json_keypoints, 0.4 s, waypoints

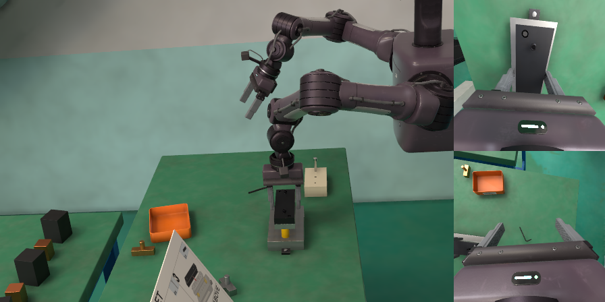R 571 -200 285, 56 3 -83, 20 -97 10, 110. L 456 91 91, 0 0 -100, 100 0 0, 63. Base. Camera 363 1847 1053, 13 -91 -41, -99 -10 -9
{"right": {"points": [504.0, -203.9, 384.5, 558.0, -136.8, 278.6, 584.3, -263.5, 291.5]}, "left": {"points": [456.5, 90.9, 210.6, 497.8, 90.8, 90.4, 414.6, 90.9, 90.7]}, "base": [0.0, 0.0, 0.000]}

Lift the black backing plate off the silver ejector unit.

{"right": {"points": [504.2, -203.7, 384.4, 558.2, -136.6, 278.6, 584.4, -263.3, 291.4]}, "left": {"points": [456.2, 91.7, 210.6, 489.1, 91.0, 90.6, 423.3, 91.1, 90.6]}}
